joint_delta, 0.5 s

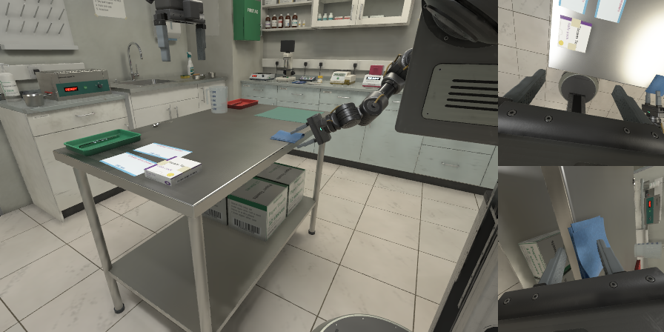R joints 39 67 -96 122 33 -40 -25, 489 -332 867, 84 17 -52, 53 0 85, 51. L joints 124 -2 -129 59 -75 49 145, 623 110 1180, 0 0 -100, 0 -100 0, 110. Torso joints 775. Camera 111 616 1191, 49 -77 -40, -84 -54 0

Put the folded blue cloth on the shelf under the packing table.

R502500500496494503506449 L498494494491500506496500
